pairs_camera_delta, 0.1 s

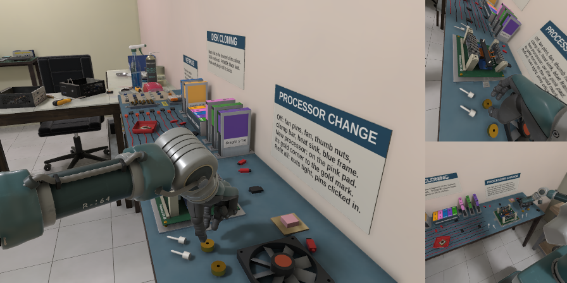R -11 167 587, 2 92 39, 36 -37 86, 22, tips 15 28 124, 24 65 126, 6 65 125, -10 40 66, -21 39 60. Base. Camera 429, -1 -92 -38

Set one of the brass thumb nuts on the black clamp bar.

position x=+0 y=+2 z=+1 rotation rx=-0.1 ry=+0.1 rz=+0.0 grip=+3 thumb thumb_x=+0 thumb_y=-3 thumb_z=+0 index index_x=+0 index_y=+3 index_z=+0 middle middle_x=+0 middle_y=+3 middle_z=+0 ring ring_x=+0 ring_y=+0 ring_z=+0 little little_x=+0 little_y=+0 little_z=+0 | base forward=+0 left=+0 turn_left=+0.0
